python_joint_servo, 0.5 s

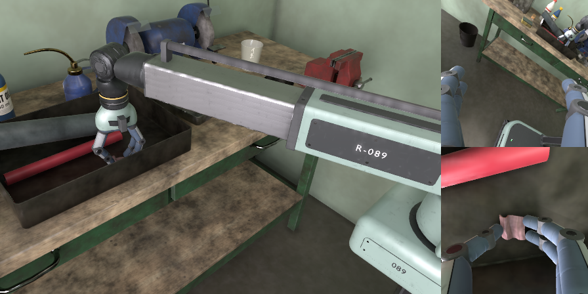R joints 68 91 263 0 -90 122, 309 -807 21, 0 -2 -100, -99 17 0, 28, tips 0 -24 146, 12 19 147, -12 23 146. L joints 5 100 137 62 -95 38, 614 7 241, 8 -87 -48, -85 -31 42, 126, tips 0 75 145, 12 -74 147, -12 -74 147. Torso joints 599. Camera 641 -160 581, -58 -56 -59, -73 68 7
right.servo_j([1.182, 1.581, 0.263, -0.007, -1.565, 2.129])
right.gripper.move(0.028)
right.move_thumb(0.000, -0.024, 0.146)
right.move_index(0.012, 0.019, 0.147)
right.move_middle(-0.012, 0.023, 0.146)
left.servo_j([0.093, 1.753, 0.137, 1.075, -1.661, 0.657])
left.gripper.move(0.126)
left.move_thumb(0.000, 0.075, 0.145)
left.move_index(0.012, -0.074, 0.147)
left.move_middle(-0.012, -0.074, 0.147)
torso.move(0.599)

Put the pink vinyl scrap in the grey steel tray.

right.servo_j([1.182, 1.576, 0.264, -0.011, -1.564, 2.132])
right.gripper.move(0.021)
right.move_thumb(0.000, -0.021, 0.146)
right.move_index(0.012, 0.010, 0.147)
right.move_middle(-0.012, 0.024, 0.146)
